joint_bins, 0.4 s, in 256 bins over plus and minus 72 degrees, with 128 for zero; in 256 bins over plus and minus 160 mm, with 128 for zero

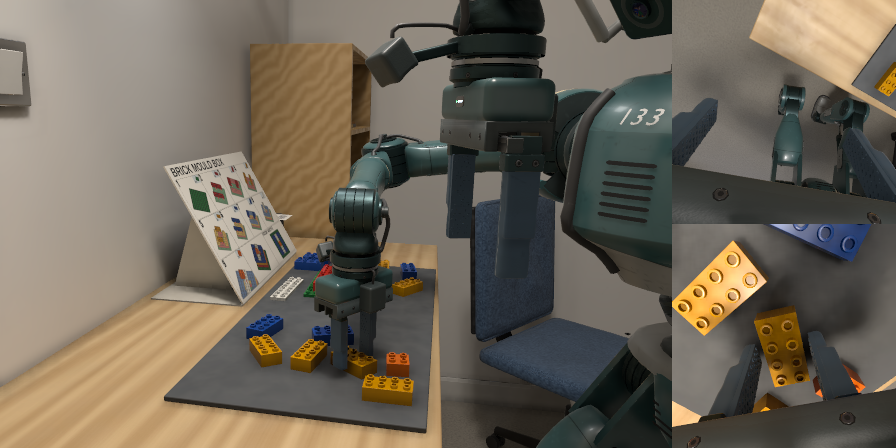R joints 82 30 -95 106 -99 83 127, 412 -85 30, 0 -1 -100, -78 -63 1, 42. L joints 127 58 -101 120 118 -98 62, 350 226 272, 0 0 -100, 0 -100 0, 110. Torso joints 326. Base. Camera 499 632 368, -8 -98 -20, -100 8 2

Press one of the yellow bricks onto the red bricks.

128 128 128 128 128 128 128 5 128 128 128 128 128 128 128 255 128 128 128 128
